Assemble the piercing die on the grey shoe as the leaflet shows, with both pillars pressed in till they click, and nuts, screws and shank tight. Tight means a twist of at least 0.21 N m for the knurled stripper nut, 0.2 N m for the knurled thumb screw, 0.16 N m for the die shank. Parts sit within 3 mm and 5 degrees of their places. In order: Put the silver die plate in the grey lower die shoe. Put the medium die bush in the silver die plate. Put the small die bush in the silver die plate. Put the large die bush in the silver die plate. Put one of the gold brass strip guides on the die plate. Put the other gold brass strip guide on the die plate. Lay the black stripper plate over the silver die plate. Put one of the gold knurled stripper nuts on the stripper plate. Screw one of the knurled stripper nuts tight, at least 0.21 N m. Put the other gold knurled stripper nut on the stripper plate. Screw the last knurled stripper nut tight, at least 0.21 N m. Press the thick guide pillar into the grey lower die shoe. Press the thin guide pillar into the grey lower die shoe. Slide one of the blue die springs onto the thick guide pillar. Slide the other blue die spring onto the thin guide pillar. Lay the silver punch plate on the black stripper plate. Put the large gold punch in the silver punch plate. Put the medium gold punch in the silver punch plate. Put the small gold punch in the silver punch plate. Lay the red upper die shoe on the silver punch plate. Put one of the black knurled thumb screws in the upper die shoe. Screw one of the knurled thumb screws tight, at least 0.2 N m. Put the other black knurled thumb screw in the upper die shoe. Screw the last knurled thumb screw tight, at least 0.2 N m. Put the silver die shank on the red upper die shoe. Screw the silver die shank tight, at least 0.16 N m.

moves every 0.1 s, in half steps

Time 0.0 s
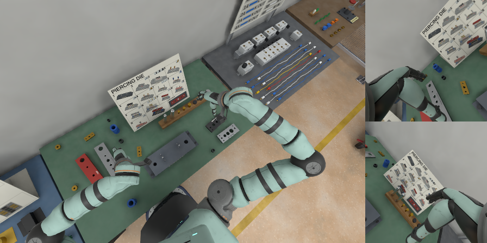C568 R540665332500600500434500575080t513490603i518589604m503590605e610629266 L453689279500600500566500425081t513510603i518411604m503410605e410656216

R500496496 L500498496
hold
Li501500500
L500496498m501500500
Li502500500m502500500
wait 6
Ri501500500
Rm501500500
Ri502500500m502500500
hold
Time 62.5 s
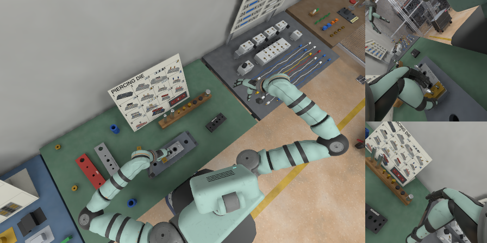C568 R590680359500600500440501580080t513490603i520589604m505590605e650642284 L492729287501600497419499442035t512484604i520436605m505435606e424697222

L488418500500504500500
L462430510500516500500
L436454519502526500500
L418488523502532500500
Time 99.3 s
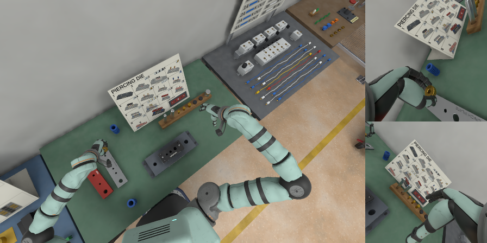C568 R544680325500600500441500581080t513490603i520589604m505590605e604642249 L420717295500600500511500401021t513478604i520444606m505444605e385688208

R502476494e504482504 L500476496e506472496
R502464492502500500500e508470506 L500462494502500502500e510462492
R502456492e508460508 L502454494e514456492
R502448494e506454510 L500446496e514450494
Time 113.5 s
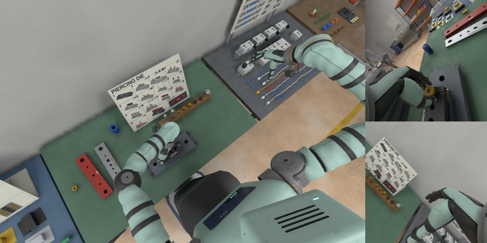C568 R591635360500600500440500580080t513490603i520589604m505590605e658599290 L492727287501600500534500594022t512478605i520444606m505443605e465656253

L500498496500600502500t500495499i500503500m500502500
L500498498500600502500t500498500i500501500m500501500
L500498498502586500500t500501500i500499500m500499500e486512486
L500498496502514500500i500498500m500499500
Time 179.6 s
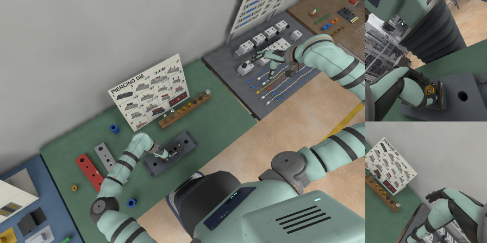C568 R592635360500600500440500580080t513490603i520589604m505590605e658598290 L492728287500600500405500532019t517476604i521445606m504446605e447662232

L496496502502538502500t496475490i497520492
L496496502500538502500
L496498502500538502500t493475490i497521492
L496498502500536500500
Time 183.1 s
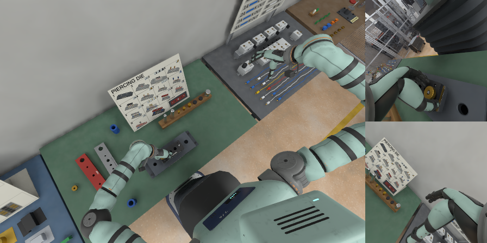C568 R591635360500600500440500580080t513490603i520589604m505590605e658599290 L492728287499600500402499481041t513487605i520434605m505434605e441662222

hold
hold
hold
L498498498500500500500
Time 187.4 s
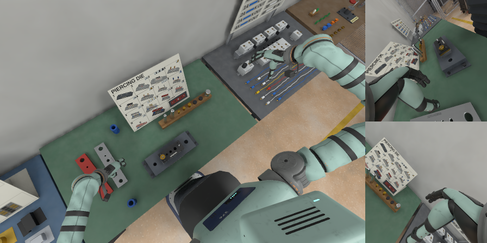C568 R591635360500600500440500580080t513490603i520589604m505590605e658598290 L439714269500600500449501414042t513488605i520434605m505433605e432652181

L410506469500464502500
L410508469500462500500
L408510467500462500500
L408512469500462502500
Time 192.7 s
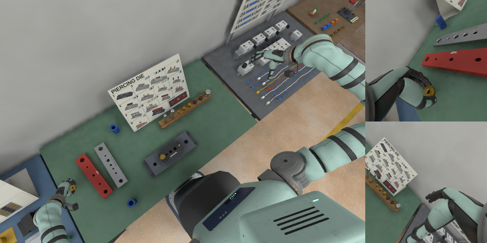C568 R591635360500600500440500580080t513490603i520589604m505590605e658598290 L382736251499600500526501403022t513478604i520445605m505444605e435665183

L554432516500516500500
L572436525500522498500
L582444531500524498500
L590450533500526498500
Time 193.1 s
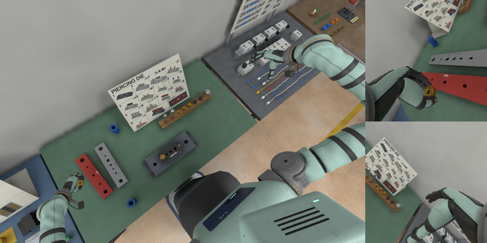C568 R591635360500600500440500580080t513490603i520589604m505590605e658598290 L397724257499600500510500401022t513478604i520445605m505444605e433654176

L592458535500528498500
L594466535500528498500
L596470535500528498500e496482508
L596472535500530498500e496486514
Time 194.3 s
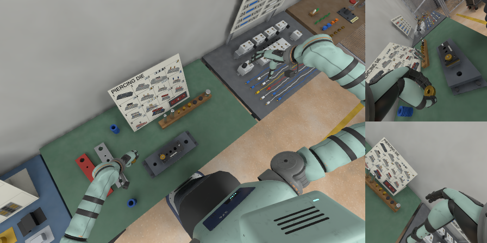C568 R591635360500600500440500580080t513490603i520589604m505590605e658599290 L459711281499600500448500414022t513478604i520445605m505444605e431651191

L598492535502528500500
L598496535500530500500
L596498535500530500500
L596500535500528498500
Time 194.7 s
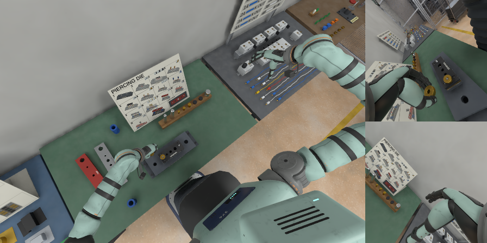C568 R591635360500600500440500580080t513490603i520589604m505590605e658599290 L481711290499600500430499428022t513478604i520445605m505444605e434655206

L594504535500528498500
L594506535500528500500
L596512535502528500500
L592518533502528500500
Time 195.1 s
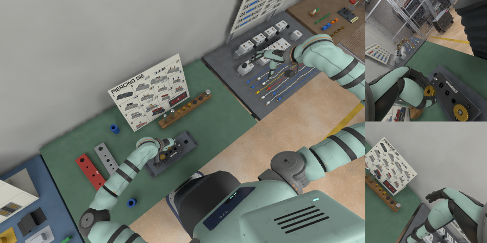C568 R591635360500600500440500580080t513490603i520589604m505590605e658599290 L502714298499600500417499445022t513478604i520445605m505444605e441660224

L580526527500524500500i500505499
L566532521500518498500
L540530512502512498500
L518526504502506500500
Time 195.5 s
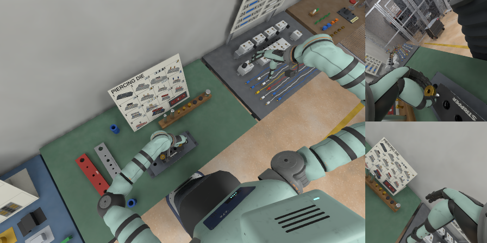C568 R591635360500600500440500580080t513490603i520589604m505590605e658598290 L514721303500600499410500456022t513478604i520444605m505444605e451666235

L504514500
L500502498
L500498496
hold
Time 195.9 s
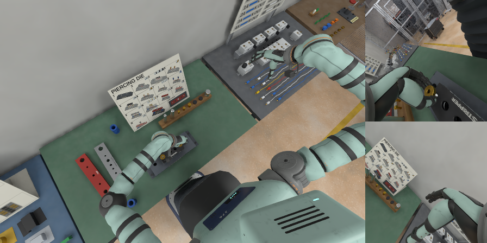C568 R591635360500600500440500580080t513490603i520589604m505590605e658598290 L514723303500600500410500456022t513478604i520444605m505444605e452668235

hold
hold
L498496496
hold
hold
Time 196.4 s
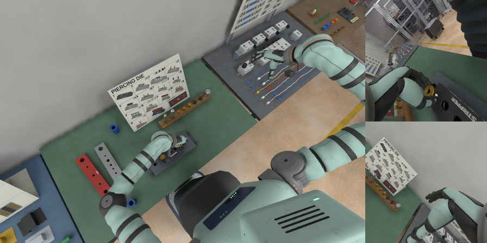C568 R591635360500600500440500580080t513490603i520589604m505590605e658599290 L514723303500600500410500456022t513478604i520444605m505444605e452668235

hold
L498500498
L498502500
L498506500
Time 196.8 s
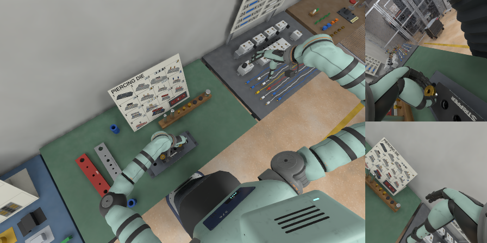C568 R591635360500600500440500580080t513490603i520589604m505590605e658599290 L514724303500600500410500456022t513478604i520444605m505444605e452668235

L500508498
L500510498
L500512498
hold
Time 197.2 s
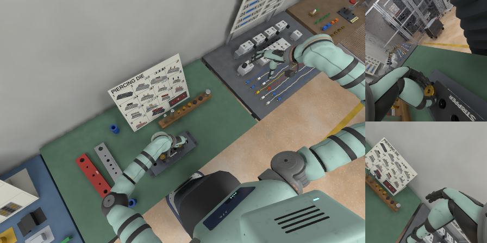C568 R591635360500600500440500580080t513490603i520589604m505590605e658598290 L514727303500600500410500456022t513478604i520445605m505444605e453670235

L500500496
hold
hold
L498498498500544500500
L498498498500590500500t501491498i499504499m499504499
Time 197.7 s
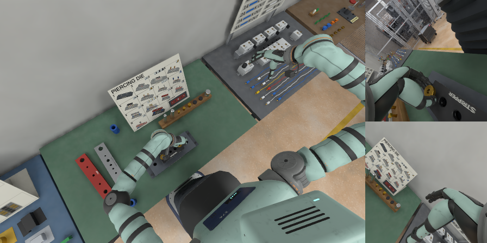C568 R591635360500600500440500580080t513490603i520589604m505590605e658599290 L514727303499600500403499477021t513478604i520444605m505443605e454670237

L498498498500606500500t501492498
L500498498500606500500t501493499m500503500
L500498498500606500500
L500498498500606500500t499494499i500504500
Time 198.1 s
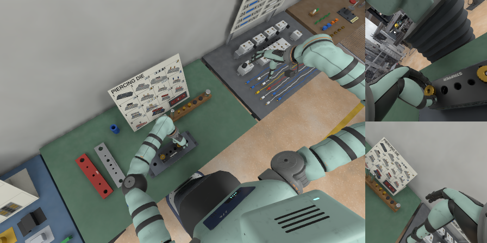C568 R591635360500600500440500580080t513490603i520589604m505590605e658599290 L514727303500600500416500554022t514478604i520444605m505443605e469668250

L500498498500606502500
L500498498500608502500m500503499e602470551
L500498496500608502500
L498498498500606502500
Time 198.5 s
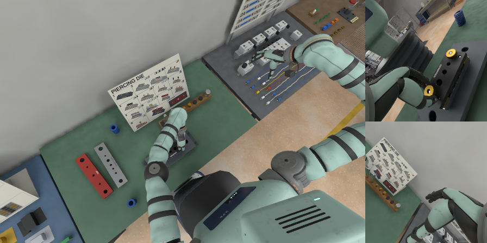C568 R591635360500600500440500580080t513490603i520589604m505590605e658598290 L514727303501600500481500598022t514478604i521444606m505443605e488663260

L500498498500606502500i499503499e556484516
L500498496500606502500
L498498498500606502500e508488506
L498498498500608502500t499496499i500503499m500502499
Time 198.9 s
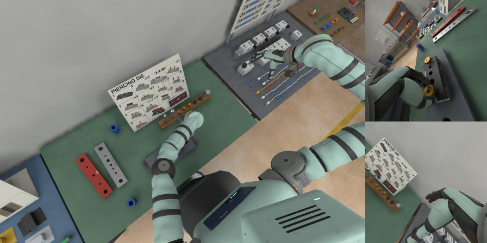C568 R591635360500600500440500580080t513490603i520589604m505590605e658598290 L514727303500600500557500582022t513478604i520444606m505443605e494660263

L500498496500606502500t500499500i500501500m500501500e476494498
L500498496500590500500t501500500i500499500m500499500
L500498496500520500500t500501500i500498500m500498500
L498498496500444500500t500502500i500498500m500497500
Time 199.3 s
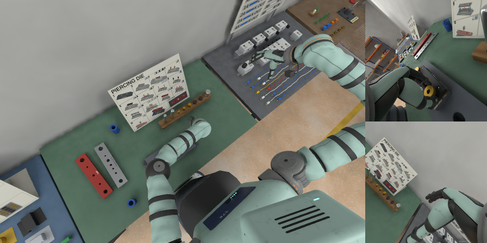C568 R591635360500600500440500580080t513490603i520589604m505590605e658599290 L514727303500600500583500556026t514480605i520443606m505442605e490660262

L500496498500410500500t499502500i500497500m500497500
L500496498502404500500t500504500i500496500m500496500
L500496498502404500500t500503500i500495500
L498496496500404500500t500502500i500497500
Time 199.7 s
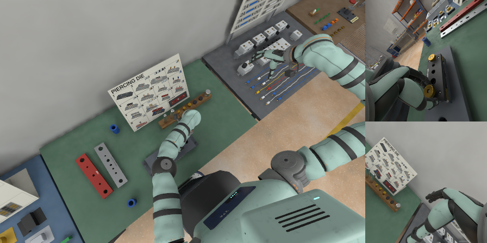C568 R591635360500600500440500580080t513490603i520589604m505590605e658599290 L514727303499600500524500597033t513484605i520438606m505438605e495658263

L498496496500404498500
L498496496502404498500t499500500
L500496496502406500500e440520479
L500496496500406500500e428534467
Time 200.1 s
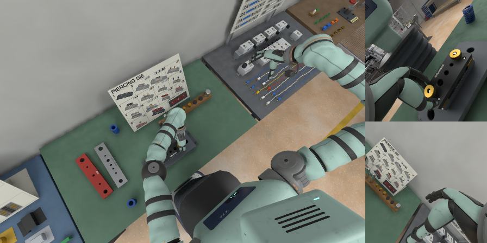C568 R591635360500600500440500580080t513490603i520589604m505590605e658598290 L514727303499600500453499588034t513484605i520437606m505438605e486660261

L498498496500404498500i500501500
L498498496502404498500
L498496496502404498500
L498498496502406498500t500497500i500504500m500503500
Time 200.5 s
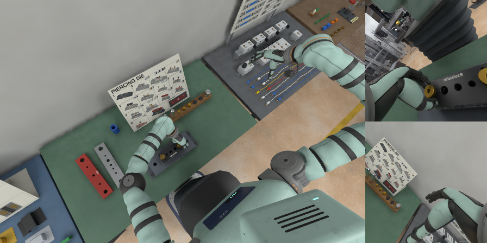C568 R591635360500600500440500580080t513490603i520589604m505590605e658599290 L514727303499600500406499533033t513484605i520438606m505438605e468665251

L500498496502406498500t500495500i500506500m500505500e428504443
L500496496502412498500t500495500i500507500m500505500
L500494496502446498500t500495500i500507500m500505500
L500496496502482498500t500495500i499501499m500505500
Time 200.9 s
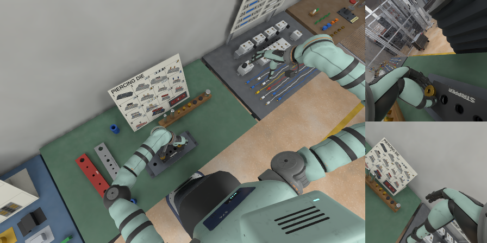C568 R591635360500600500440500580080t513490603i520589604m505590605e658598290 L514726303500600500401500483023t512479605i521444606m505442606e456665241

L500498498t500499500i499504499m500501500
Lt501495499i499505499m500502499
L500498498502500500500t501494498i499506499
Lt500492498i499506499m500503499
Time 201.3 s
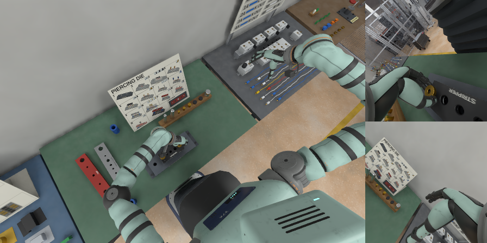C568 R591635360500600500440500580080t513490603i520589604m505590605e658599290 L514726303500600500402500482022t513479605i520444606m505443605e455665240

L498498496500522500500
L498498498500562500500t500493499
L500498498500588500500
L500498498500596502500
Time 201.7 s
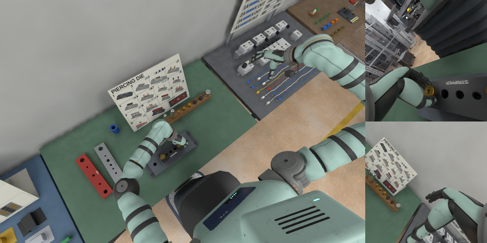C568 R591635360500600500440500580080t513490603i520589604m505590605e658599290 L514727303500600500405500530022t513478605i520444606m505443606e463666247

L500498498500596502500
L500498498500596502500
L498498498500596502500
L498496498500598502500
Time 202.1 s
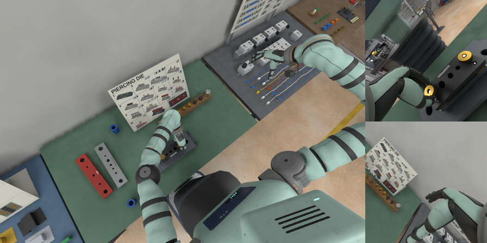C568 R591635360500600500440500580080t513490603i520589604m505590605e658598290 L514727303501600500449500586022t513478605i520444606m505443606e481664258

L500496498502598502500
L500498498502596502500
L498498498500596502500e550486514
L498498498500598504500
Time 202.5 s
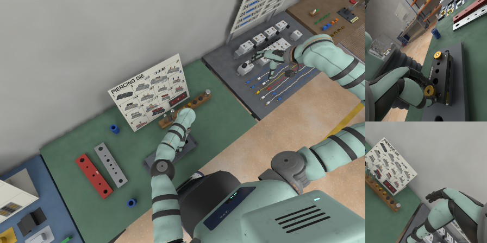C568 R591635360500600500440500580080t513490603i520589604m505590605e658598290 L514727303501600500520500598022t512478605i520444606m505443606e494661262

L500496498502598504500e508486506
L498496498502596502500e490486504
L498498498500596500500t500497499i500503499m500502499
L498498498500594500500t501500500i500499500m500501500e470502494
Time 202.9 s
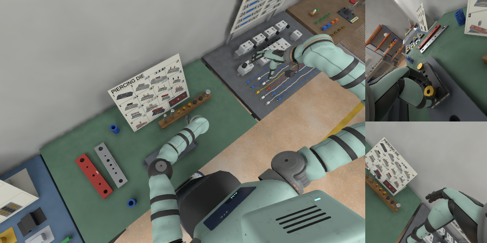C568 R591635360500600500440500580080t513490603i520589604m505590605e658598290 L514727303500600500581500559023t512479605i520444606m505443605e492660262

Lt500501500m500499500
L500498496500474500500t500501500i500498500m500498500
L500498496500420500500t499501500i500497500m500497500
L500496498500404500500t500502500i500496500m500496500
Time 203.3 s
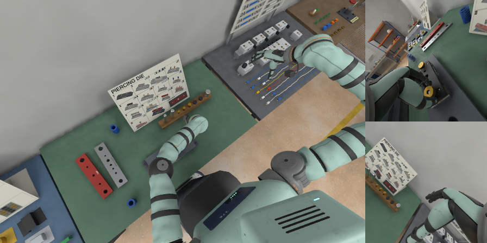C568 R591635360500600500440500580080t513490603i520589604m505590605e658598290 L514727303500600500564500576027t512481605i520442606m505441606e492658263

L500494498500404500500t500505500i500494500m500496500
L500496496500404500500t500503500
L500498496502404500500i500498500
L498498496502406498500
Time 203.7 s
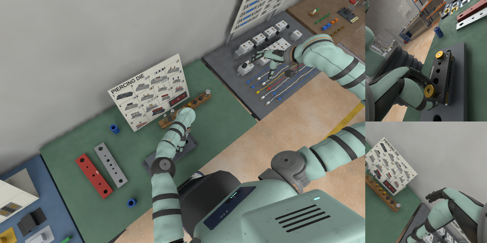C568 R591635360500600500440500580080t513490603i520589604m505590605e658598290 L514727303499600501496499600034t512484605i520437606m505437606e494658263

L498496496500406498500i500501499e450514484
L498496496500404498500e432530473
L498498496500404498500
L498498496502404500500
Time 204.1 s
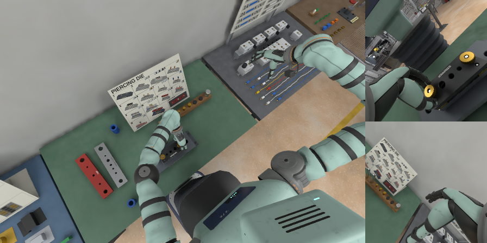C568 R591635360500600500440500580080t513490603i520589604m505590605e658598290 L514727303499600500430499572034t512484605i520438605m505437606e480662258

L500498496502406500500
L500498496502406498500
L500496496502404498500t501493499i500504500m500506499
L498496496502404498500
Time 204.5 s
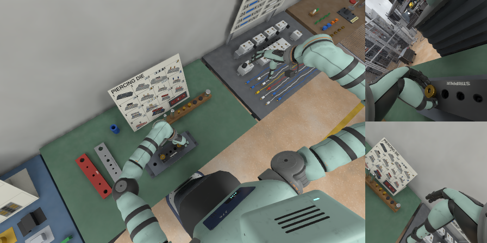C568 R591635360500600500440500580080t513490603i520589604m505590605e658598290 L514727303499600499400499507029t513481605i520440605m505440605e462665246

L500496494502426496500t500494500i500505500m500505500
L500496494502466496500t500496500i500505500m500504500
L500498496502492498500t500502500m500499500
L500498498502500500500t501499500i499500500m500501500
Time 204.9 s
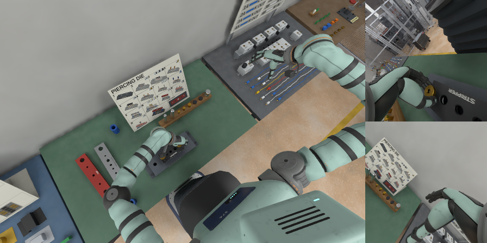C568 R591635360500600500440500580080t513490603i520589604m505590605e658598290 L514727303500600500402500482024t512479605i520443605m505442605e455665240

Lt501494499i499501500m500503499
Lt500494499m500503499
L500498498500522500500
L500498498500562502500i500502499
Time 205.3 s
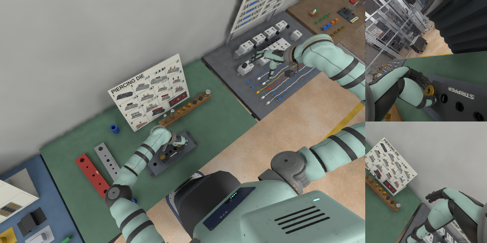C568 R591635360500600500440500580080t513490603i520589604m505590605e658598290 L514727303500600500400500495023t513478604i520442606m505443605e456666241

L500498498500588502500i500503499
L500498498500596500500
L500496498500596500500m500503499
L500496496500596502500t500495499
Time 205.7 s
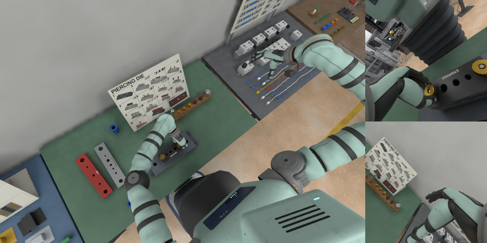C568 R591635360500600500440500580080t513490603i520589604m505590605e658598290 L514727303500600500422500563022t513478604i520443605m505443605e471665253

L500496496500596502500m500504499
L500496498500596502500
L500498498500596502500
L498496496502596502500i500504499e562490521
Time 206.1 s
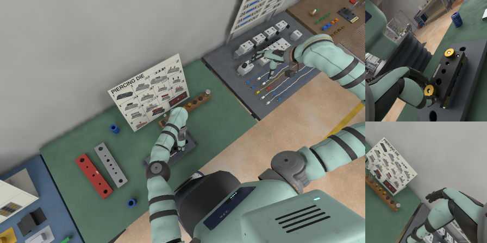C568 R591635360500600500440500580080t513490603i520589604m505590605e658598290 L514727303501600500484500599022t513478604i520443605m505443605e490663261

L498496496502596504500e542486512
L498498496502596504500e524486510
L498496498500596502500
L498496498500596502500e494490502
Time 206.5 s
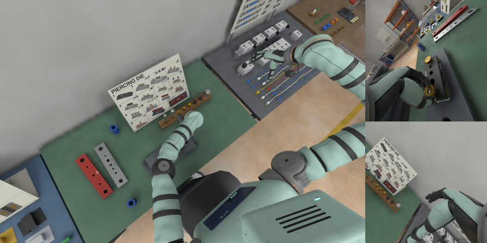C568 R591635360500600500440500580080t513490603i520589604m505590605e658598290 L514727303500600500554500584022t513478604i521444605m505443605e494660262

L498498498500596502500t500497500i500501500m500501500
L498496498500594500500t501500500i500499500m500501500e470498496
L498496498500550500500t500501500m500499500
L498498496500474500500t500501500i500498500m500498500
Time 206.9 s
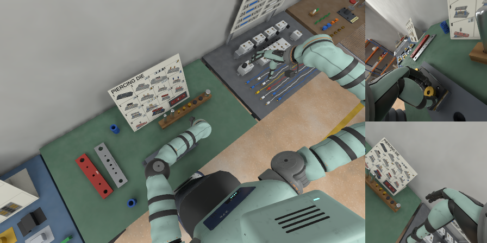C568 R591635360500600500440500580080t513490603i520589604m505590605e658599290 L514727303500600500587500550025t513480605i521443605m505443605e489659262

L500498496500420500500t499501500i500497500m500497500
L502496498500404500500t500502500i500496500m500496500
L502496498502404498500t500503499
L500496496502404498500i500498500
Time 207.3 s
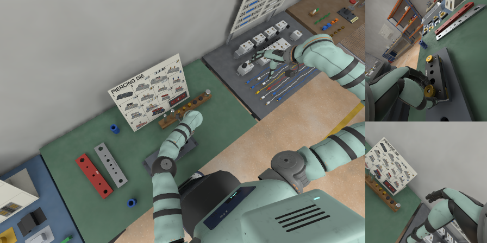C568 R591635360500600500440500580080t513490603i520589604m505590605e658599290 L514727303500600501533499595031t513482605i521439605m505439605e495658264

L498496496500404500500t500502500
L498498496500404500500
L498498494500406498500e448516484
L498498494502406498500i499499500e428530473
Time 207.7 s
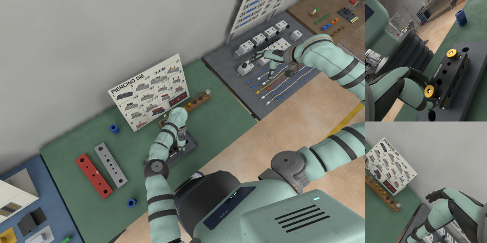C568 R591635360500600500440500580080t513490603i520589604m505590605e658598290 L514727303499600500461500592033t513484605i521439605m505438605e488659262

L498498496502404500500
L498496496500404498500
L500496496502406498500
L500498496502406498500
